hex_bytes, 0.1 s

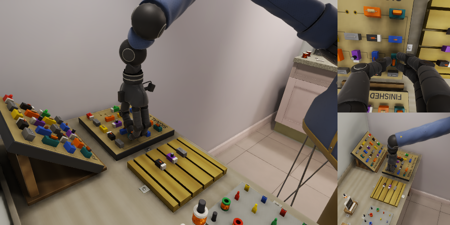R -93 419 636, -1 100 0, 67 0 -75, 9, tips 0 -16 175, 15 15 177, -15 15 177. Base. Camera 1261, 3 47 88, 100 -7 0

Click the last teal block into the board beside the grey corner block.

800800800800800800FFF800800800800800800800800800800800800
